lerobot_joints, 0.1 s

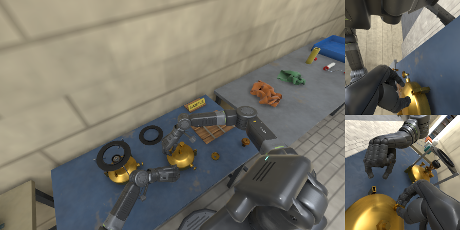R joints 78 28 -87 87 101 -56 -37, 462 -4 104, 0 0 -100, 1 100 0, 2, tips 15 37 124, 24 53 125, 7 55 125, -10 40 61, -21 40 55. L joints 47 48 -62 113 106 -53 -112, 364 41 97, 42 -57 -70, 76 65 -6, 15, tips 15 -26 125, 15 -68 125, 7 -43 74, -10 -40 66, -22 -39 60. Torso joints 360. Base. Camera 39 205 939, 59 -33 -74, -54 -84 -5
{"right_j1.pos": 78.2, "right_j2.pos": 27.7, "right_j3.pos": -86.8, "right_j4.pos": 87.1, "right_j5.pos": 100.5, "right_j6.pos": -55.9, "right_j7.pos": -37.2, "right_grip.pos": 2, "right_thumb_x.pos": 14.9, "right_thumb_y.pos": 37.4, "right_thumb_z.pos": 123.6, "right_index_x.pos": 23.7, "right_index_y.pos": 53.3, "right_index_z.pos": 124.9, "right_middle_x.pos": 6.8, "right_middle_y.pos": 55.5, "right_middle_z.pos": 124.8, "right_ring_x.pos": -9.7, "right_ring_y.pos": 40.2, "right_ring_z.pos": 61.2, "right_little_x.pos": -20.7, "right_little_y.pos": 39.6, "right_little_z.pos": 55.3, "left_j1.pos": 46.8, "left_j2.pos": 48.0, "left_j3.pos": -62.5, "left_j4.pos": 112.8, "left_j5.pos": 106.4, "left_j6.pos": -52.9, "left_j7.pos": -111.6, "left_grip.pos": 15, "left_thumb_x.pos": 15.2, "left_thumb_y.pos": -25.8, "left_thumb_z.pos": 124.7, "left_index_x.pos": 15.1, "left_index_y.pos": -67.5, "left_index_z.pos": 125.3, "left_middle_x.pos": 6.6, "left_middle_y.pos": -43.3, "left_middle_z.pos": 73.7, "left_ring_x.pos": -9.8, "left_ring_y.pos": -39.9, "left_ring_z.pos": 65.6, "left_little_x.pos": -21.6, "left_little_y.pos": -39.2, "left_little_z.pos": 59.7, "t1.pos": 360.0, "forward.pos": 0.0, "left.pos": 0.0, "turn_left.pos": 0.0}

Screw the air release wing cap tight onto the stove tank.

{"right_j1.pos": 81.1, "right_j2.pos": 30.8, "right_j3.pos": -92.2, "right_j4.pos": 96.5, "right_j5.pos": 83.7, "right_j6.pos": -47.2, "right_j7.pos": -3.9, "right_grip.pos": 0, "right_thumb_x.pos": 16.5, "right_thumb_y.pos": 46.8, "right_thumb_z.pos": 120.5, "right_index_x.pos": 22.7, "right_index_y.pos": 48.6, "right_index_z.pos": 123.1, "right_middle_x.pos": 6.1, "right_middle_y.pos": 50.9, "right_middle_z.pos": 122.6, "right_ring_x.pos": -9.8, "right_ring_y.pos": 40.2, "right_ring_z.pos": 59.6, "right_little_x.pos": -20.4, "right_little_y.pos": 39.5, "right_little_z.pos": 54.1, "left_j1.pos": 46.7, "left_j2.pos": 48.0, "left_j3.pos": -62.5, "left_j4.pos": 112.8, "left_j5.pos": 106.4, "left_j6.pos": -52.9, "left_j7.pos": -111.6, "left_grip.pos": 16, "left_thumb_x.pos": 14.5, "left_thumb_y.pos": -26.5, "left_thumb_z.pos": 124.8, "left_index_x.pos": 14.8, "left_index_y.pos": -67.2, "left_index_z.pos": 125.2, "left_middle_x.pos": 6.6, "left_middle_y.pos": -43.4, "left_middle_z.pos": 74.0, "left_ring_x.pos": -9.8, "left_ring_y.pos": -40.0, "left_ring_z.pos": 65.1, "left_little_x.pos": -21.4, "left_little_y.pos": -39.2, "left_little_z.pos": 59.7, "t1.pos": 360.4, "forward.pos": 0.0, "left.pos": -0.1, "turn_left.pos": 0.0}
